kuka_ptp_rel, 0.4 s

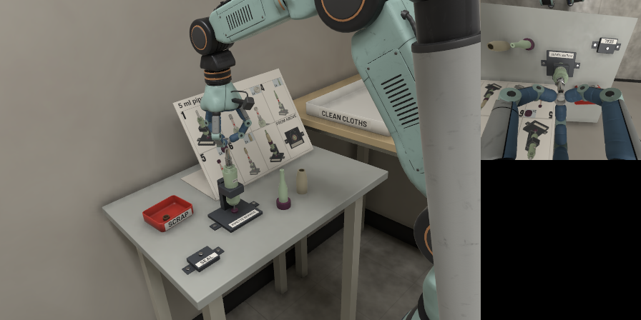R joints 5 13 84 1 71 -60, 491 -36 975, 0 0 -100, 57 83 0, 15, tips 0 -16 132, 13 8 132, -13 7 132. Torso joints 132. Base. Camera -106 541 1351, 62 -64 -46, -75 -65 -10

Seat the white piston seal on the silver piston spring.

PTP_REL {A1 0.09, A2 0.36, A3 0.95, A4 -0.20, A5 -1.41, A6 -0.35}
GRIP(0.2)
